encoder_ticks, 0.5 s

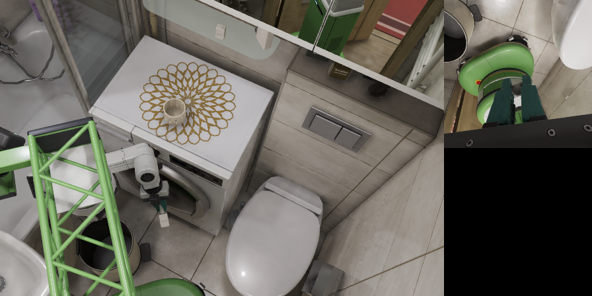R joints -48 46 126 131 -53 -91 98, 396 -177 767, -30 -9 -95, -20 -97 15, 15. Torso joints 420. Camera -109 -149 2324, 39 -18 -90, -30 -95 6
1499,2573,3478,3534,1442,1011,3169,15,420

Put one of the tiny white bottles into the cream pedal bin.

1405,2603,3553,3400,1437,1038,3119,0,419
